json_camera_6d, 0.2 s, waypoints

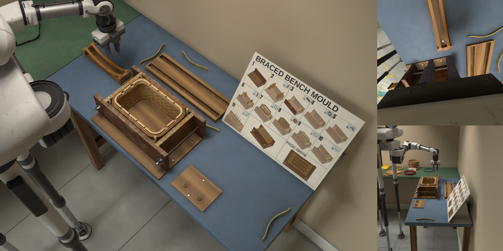R -282 -277 1480, 1 55 84, 69 -61 39, 28. Base. Camera 1264, -1 -54 -84
{"arm": {"position": [-0.282, -0.277, 1.480], "rotation": [-0.724, -0.573, 0.384, 0.689, -0.609, 0.393], "gripper": 0.028}, "base": [0.000, 0.000, 0.000]}

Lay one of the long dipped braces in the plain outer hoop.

{"arm": {"position": [-0.326, -0.305, 1.510], "rotation": [-0.722, -0.580, 0.378, 0.692, -0.607, 0.389], "gripper": 0.028}, "base": [0.000, 0.000, 0.000]}
